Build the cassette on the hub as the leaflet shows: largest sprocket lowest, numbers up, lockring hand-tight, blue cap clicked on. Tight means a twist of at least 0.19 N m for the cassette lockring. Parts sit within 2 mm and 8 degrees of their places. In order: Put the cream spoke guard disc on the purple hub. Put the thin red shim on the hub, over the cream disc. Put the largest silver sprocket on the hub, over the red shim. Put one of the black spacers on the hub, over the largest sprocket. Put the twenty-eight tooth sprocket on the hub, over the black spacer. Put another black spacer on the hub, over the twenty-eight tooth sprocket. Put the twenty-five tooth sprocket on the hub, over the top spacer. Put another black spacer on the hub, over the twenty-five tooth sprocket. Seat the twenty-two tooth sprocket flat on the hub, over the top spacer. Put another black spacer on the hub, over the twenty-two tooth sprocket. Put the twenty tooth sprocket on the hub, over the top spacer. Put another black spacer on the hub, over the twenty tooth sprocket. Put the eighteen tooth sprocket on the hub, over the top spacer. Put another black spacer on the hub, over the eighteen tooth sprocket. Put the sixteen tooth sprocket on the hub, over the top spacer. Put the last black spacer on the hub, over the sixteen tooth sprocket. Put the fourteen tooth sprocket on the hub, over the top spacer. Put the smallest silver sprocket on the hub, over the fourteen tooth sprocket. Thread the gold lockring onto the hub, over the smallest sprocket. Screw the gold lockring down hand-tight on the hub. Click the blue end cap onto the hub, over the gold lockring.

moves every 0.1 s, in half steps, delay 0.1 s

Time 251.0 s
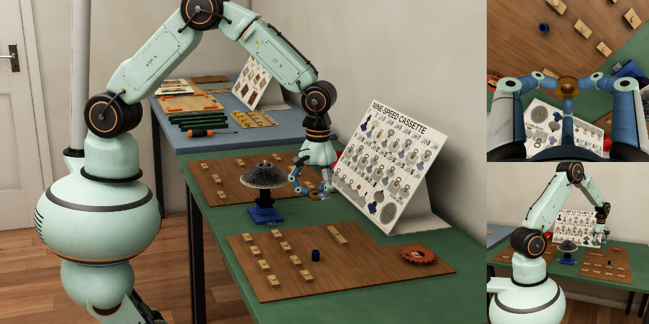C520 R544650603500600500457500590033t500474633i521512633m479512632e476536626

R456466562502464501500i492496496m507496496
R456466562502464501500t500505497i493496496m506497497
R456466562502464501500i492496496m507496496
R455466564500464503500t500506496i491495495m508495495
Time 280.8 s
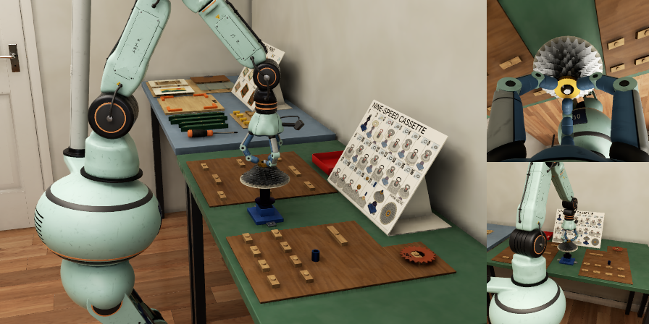C520 R516645642499600501425500434033t500474632i520511632m478512633e455522642

R499502502499584502500
R500502500499542502500
hold
hold
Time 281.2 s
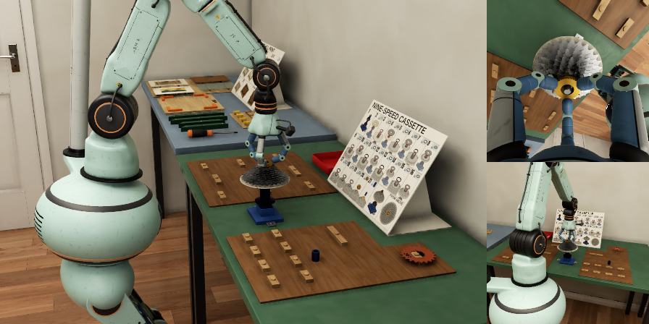C520 R516646642499600501403500477033t500475632i520511632m477512633e455522642

Rt500505498i492498496m507494496
Rt500502499i497499499m503498499
Rt500499500i501501500m499501500
Rt500497500i503502500m497502500
Rt500496500i504502500
hold
Ri503502500
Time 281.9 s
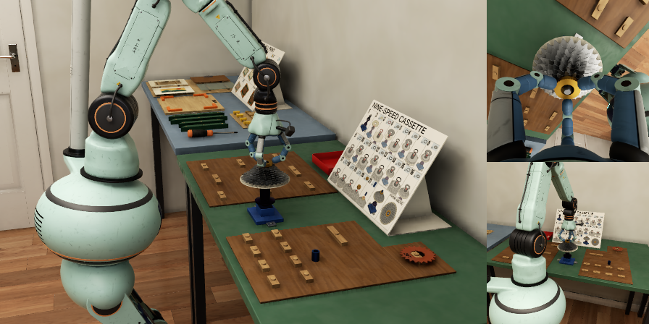C520 R516646642499600500403499477039t500471632i523513632m475514633e455522642

hold
R500500500500492500500
R500500500501454498500
R500500500501414498500m500501500
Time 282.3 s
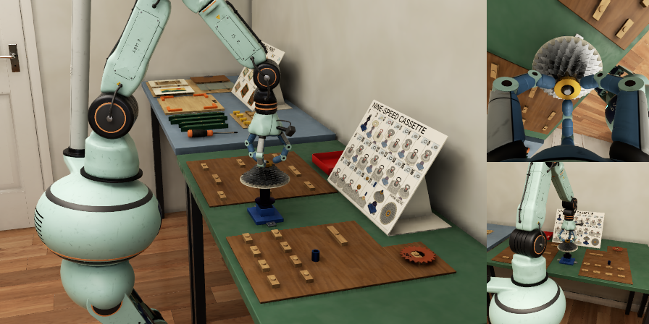C520 R516646642500600501407500463042t500470632i525515632m474514633e455522642

R500500500501394498500
R500500500501390498500
R500500500501388498500
R500500500500390500500
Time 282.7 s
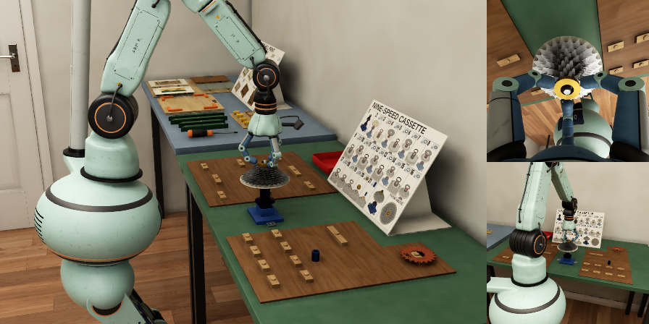C520 R516646642500600501463501407043t500470632i525515632m474515633e455522642

R500500500500390500500
R500500500503392500500
R500500500503390500500
R500500500501390498500
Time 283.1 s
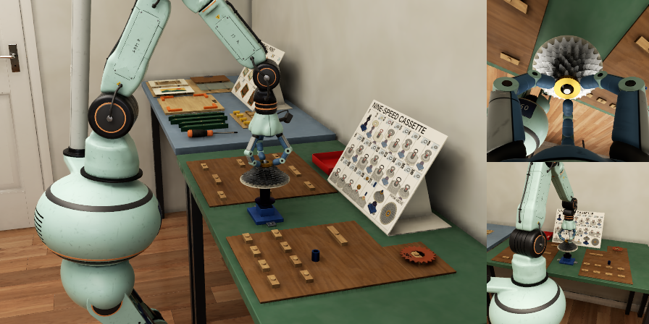C520 R516646642499600501543501410043t500470632i525515632m474515633e455522642

R500500500501390498500
R500500500501392498500
R500500500500392500500
R500500500500390500500
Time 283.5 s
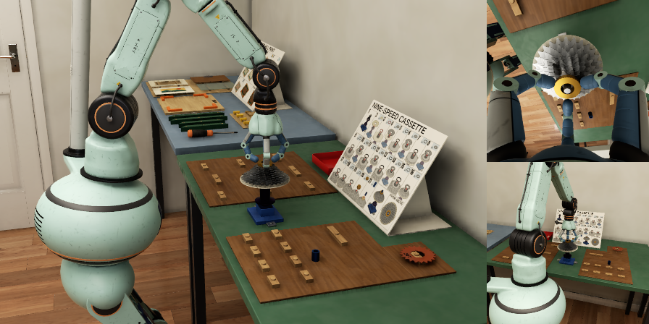C520 R516646642500600500596500471043t500470632i525515632m474515633e455522642

R500500500503390500500
R500500500503390500500
R500500500501390498500
R500500500501390498500
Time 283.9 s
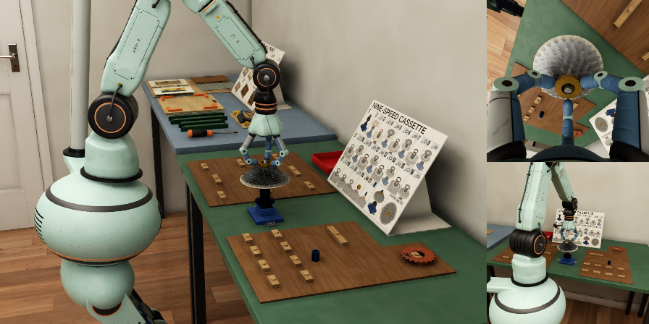C520 R516646642500600501586500550043t500470632i525515632m474515633e455522642

R500500500501388498500
R500500500501390498500
R500500500501390498500
R500500500500390500500
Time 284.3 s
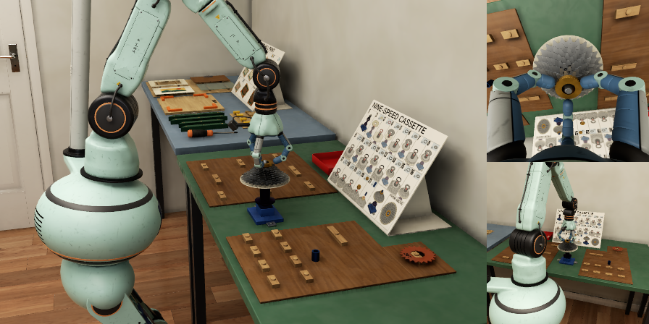C520 R516646642500600501521499598043t500470632i525515632m474515633e455522642

R500500500500390500500
R500500500501390498500
R500500500501390498500
R500500500501390498500
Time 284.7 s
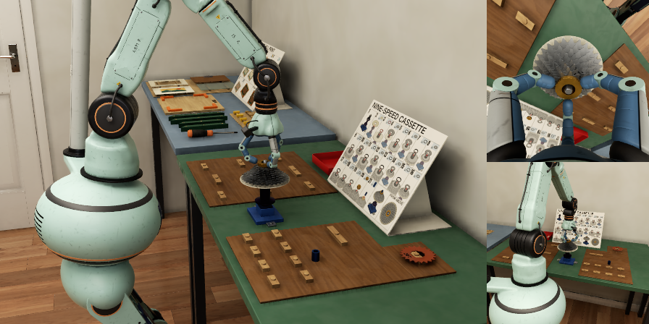C520 R516646642499600501442499581043t500470632i525515632m474515633e455522642

R500500500501390498500
R500500500501398498500
R500500500501436498500
hold
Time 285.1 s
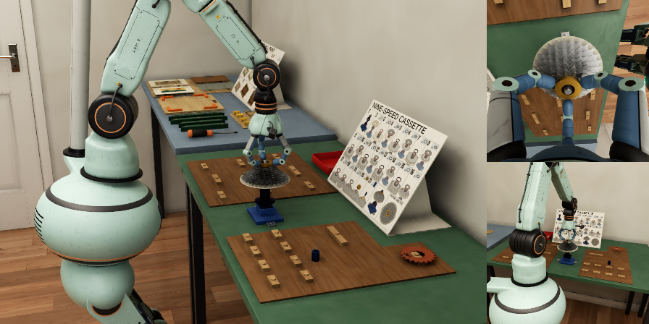C520 R516646642500600501404499529043t500470632i525515632m474515633e455522642

hold
R500500500500500500500t500506500i496497500m505497500
hold
hold
